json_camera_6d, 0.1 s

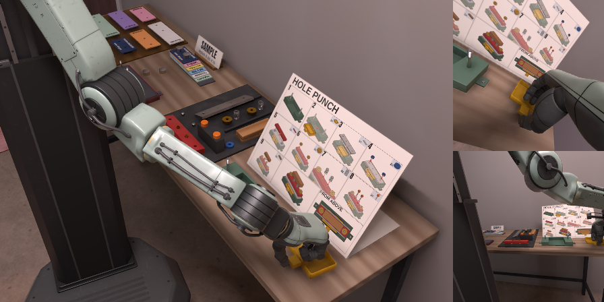R 154 232 1109, 0 76 65, 91 -27 32, 37, tips 19 28 149, 30 84 150, 8 84 150, -13 48 80. Base. Camera 921, 0 -76 -65
{"arm": {"position": [0.154, 0.232, 1.109], "rotation": [-0.419, -0.592, 0.689, 0.908, -0.273, 0.318], "gripper": 0.037, "thumb": [0.019, 0.028, 0.149], "index": [0.030, 0.084, 0.150], "middle": [0.008, 0.084, 0.150], "ring": [-0.013, 0.048, 0.080]}, "base": [0.000, 0.000, 0.000]}

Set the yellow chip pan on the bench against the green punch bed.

{"arm": {"position": [0.154, 0.239, 1.115], "rotation": [-0.419, -0.586, 0.694, 0.908, -0.276, 0.315], "gripper": 0.038, "thumb": [0.020, 0.027, 0.149], "index": [0.031, 0.084, 0.150], "middle": [0.008, 0.084, 0.150], "ring": [-0.013, 0.048, 0.080]}, "base": [0.000, 0.000, 0.000]}
